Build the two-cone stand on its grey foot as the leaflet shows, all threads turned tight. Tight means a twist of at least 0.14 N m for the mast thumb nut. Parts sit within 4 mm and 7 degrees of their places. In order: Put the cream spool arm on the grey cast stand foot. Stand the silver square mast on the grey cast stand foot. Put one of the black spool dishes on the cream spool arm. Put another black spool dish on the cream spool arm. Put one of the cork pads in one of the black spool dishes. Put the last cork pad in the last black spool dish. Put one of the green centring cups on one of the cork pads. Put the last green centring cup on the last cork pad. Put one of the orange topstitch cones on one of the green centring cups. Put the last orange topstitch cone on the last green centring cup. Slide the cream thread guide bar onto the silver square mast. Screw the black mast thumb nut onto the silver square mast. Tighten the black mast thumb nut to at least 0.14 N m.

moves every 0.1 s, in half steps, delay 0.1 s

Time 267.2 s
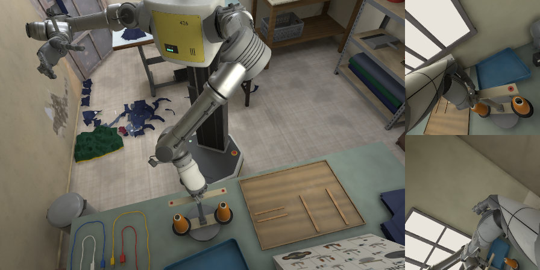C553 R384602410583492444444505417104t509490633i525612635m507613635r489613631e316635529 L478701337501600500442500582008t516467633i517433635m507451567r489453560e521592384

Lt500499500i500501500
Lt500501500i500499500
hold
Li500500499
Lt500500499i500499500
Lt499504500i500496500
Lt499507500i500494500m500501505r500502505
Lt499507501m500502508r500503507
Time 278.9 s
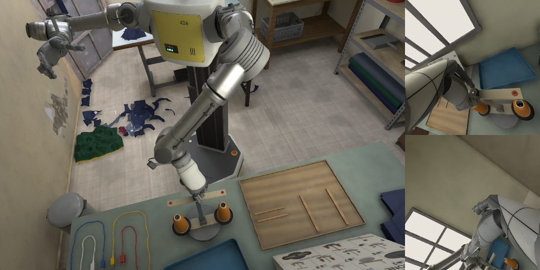C553 R384602410583492444444505417104t509490633i525612635m507613635r489613631e316635529 L478700337501600500436500577013t515469634i516428636m507452568r489454561e520592384

Lt499503500i500497500
Lt499504500i500496500
hold
Li500499500m500501504r500501504
Lt500501500m500500506r500501506
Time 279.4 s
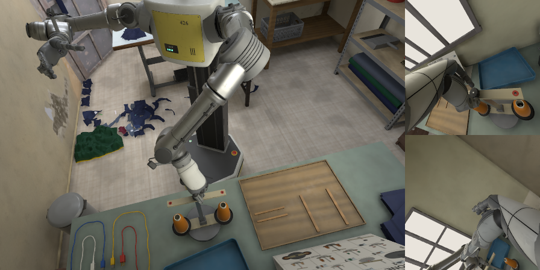C553 R384602410583492444444505417104t509490633i525612635m507613635r489613631e316635529 L478700337501600500436500577018t515473634i516424636m507452569r489455561e520592384

Lt500501500m500501508r500502507
Lm499500507r500501506
Lm499500502
L503498502m500500502r500500503
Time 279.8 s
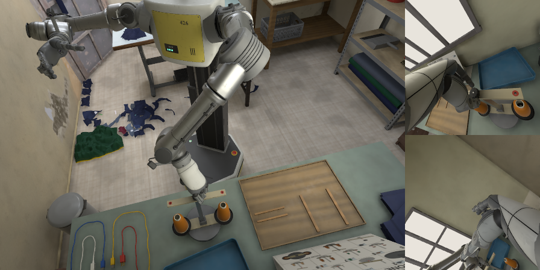C553 R384602410583492444444505417104t509490633i525612635m507613635r489613631e316635529 L478701337501600500436500577019t515474634i516424636m507454577r489457568e520592384

Lm500500502
hold
L503496502t499502501i500499500m500499502
L503488502t499506500i500495500
L503474502t499509500i500492500
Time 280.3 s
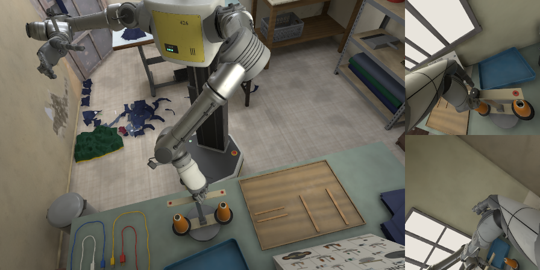C553 R384602410583492444444505417104t509490633i525612635m507613635r489613631e316635529 L478700337501600500436500577021t514475634i516423636m507453580r489457571e520592384

L502454501t499508500i500492500
L502440501t499505500
L503436502
L503440502
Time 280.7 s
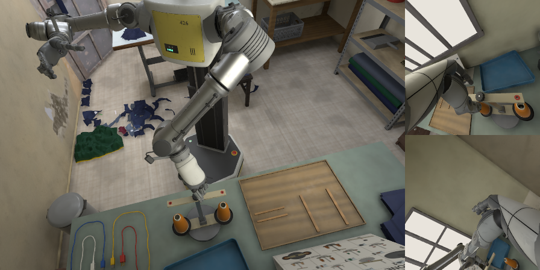C553 R384602410583492444444505417104t509490633i525612635m507613635r489613631e316635529 L478691337500600500436500577034t513484634i516414636m507453580r489457571e523587386

L503458502
L502476501
hold
L502496501
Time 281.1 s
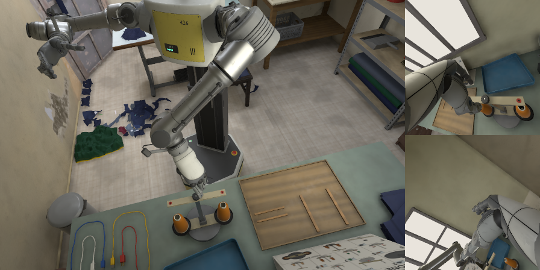C553 R384602410583492444444505417104t509490633i525612635m507613635r489613631e316635529 L478683337500600500436500577034t513484634i516414636m507453580r489457571e525582388

hold
hold
hold
hold
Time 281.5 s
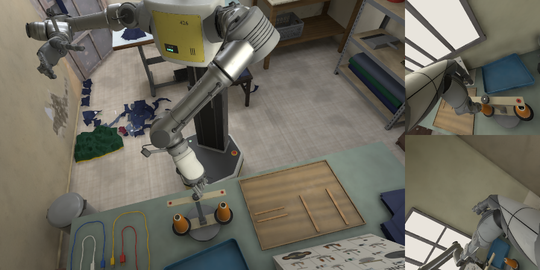C553 R384602410583492444444505417104t509490633i525612635m507613635r489613631e316635529 L478683337501600500436500577034t513484634i516414636m507453580r489457571e525582388

hold
hold
hold
hold
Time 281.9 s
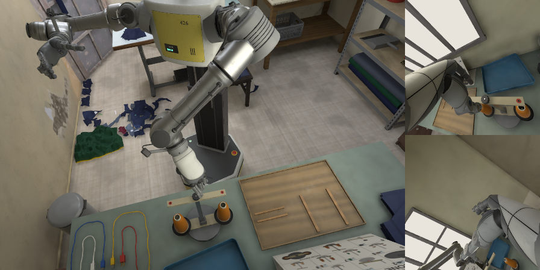C553 R384602410583492444444505417104t509490633i525612635m507613635r489613631e316635529 L478683337501600500436500577034t513484634i516414636m507453580r489457571e525582388

done
